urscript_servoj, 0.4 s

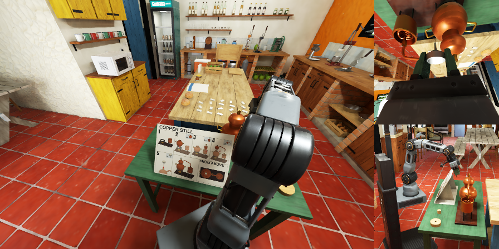R joints 57 5 93 9 62 -26, 337 -377 1131, 31 -22 -93, 55 83 -1, 34. Torso joints 443. Base. Camera 18 131 1483, 71 -32 -63, -41 -91 0
servoj([0.9930, 0.0869, 1.6227, 0.1621, 1.0767, -0.4588])
rq_move(162)
set_torso([0.443])
set_base([0.000, 0.000, 0.0000])

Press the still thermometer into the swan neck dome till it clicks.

servoj([0.8507, 0.2966, 1.2794, 0.1018, 1.1872, -0.2867])
rq_move(189)
set_base([0.000, 0.000, -0.0002])
